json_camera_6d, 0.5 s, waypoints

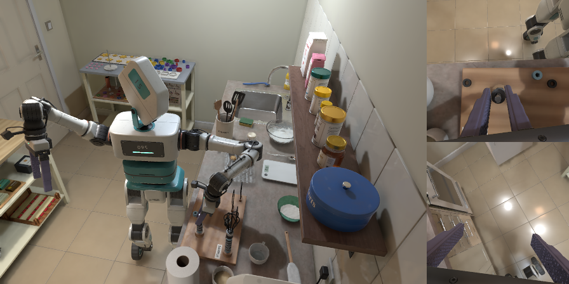R -628 144 1056, -4 95 30, -69 -25 68, 128. L -65 345 1286, -33 73 60, 7 -61 79, 26. Base. Camera 1193, 4 -79 -61
{"right": {"position": [-0.628, 0.144, 1.056], "rotation": [-0.721, 0.179, -0.670, -0.692, -0.248, 0.678], "gripper": 0.128}, "left": {"position": [-0.065, 0.345, 1.286], "rotation": [-0.940, -0.305, -0.154, 0.070, -0.612, 0.788], "gripper": 0.026}, "base": [0.000, 0.000, 0.000]}

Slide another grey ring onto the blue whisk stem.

{"right": {"position": [-0.628, 0.144, 1.056], "rotation": [-0.721, 0.179, -0.670, -0.692, -0.248, 0.678], "gripper": 0.128}, "left": {"position": [-0.065, 0.355, 1.294], "rotation": [-0.940, -0.305, -0.153, 0.069, -0.610, 0.789], "gripper": 0.022}, "base": [0.000, 0.000, 0.000]}
